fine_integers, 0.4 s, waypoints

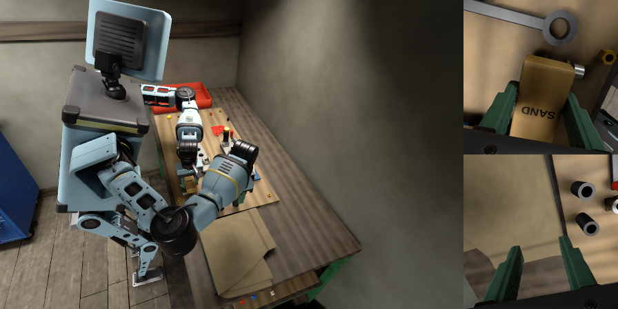R 439 -381 204, 1 0 -100, 2 100 0, 41. L 310 -149 53, 0 -1 -100, -100 -1 0, 49. Base. Camera 164 -873 903, 32 67 -67, 93 -35 9
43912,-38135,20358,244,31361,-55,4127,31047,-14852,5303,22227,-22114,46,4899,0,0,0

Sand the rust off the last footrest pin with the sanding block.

43957,-38148,20328,247,31367,-57,4127,31058,-16012,4812,22276,-22148,-95,3902,-17,-4,1
